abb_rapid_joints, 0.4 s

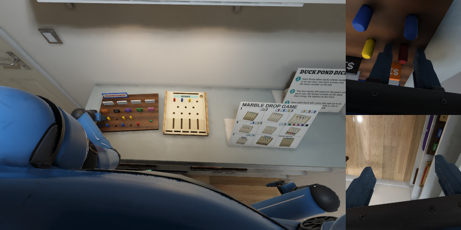R joints 55 -12 123 0 -112 0, 235 -438 127, 0 0 -100, 82 58 0, 94. L joints 60 12 78 16 -71 -42, 380 619 41, 38 15 -91, -35 94 0, 34. Torso joints 767. Base. Camera 94 20 876, 48 15 -87, 30 -95 0
T_ROB_R: MoveAbsJ [55.2,-11.8,123.3,0.1,-111.6,-0.4], vmax, fine, tool0;
T_ROB_R: g_MoveTo 94.0;
T_ROB_L: MoveAbsJ [59.9,11.9,77.8,15.9,-71.2,-42.1], vmax, fine, tool0;
T_ROB_L: g_MoveTo 34.4;
Set_torso [766.9];
Set_base [0.0,0.0,0.0];

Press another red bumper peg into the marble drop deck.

T_ROB_L: MoveAbsJ [60.1,12.0,77.5,16.2,-71.4,-42.3], vmax, fine, tool0;
T_ROB_L: g_MoveTo 0.4;
Set_base [0.2,0.0,0.0];
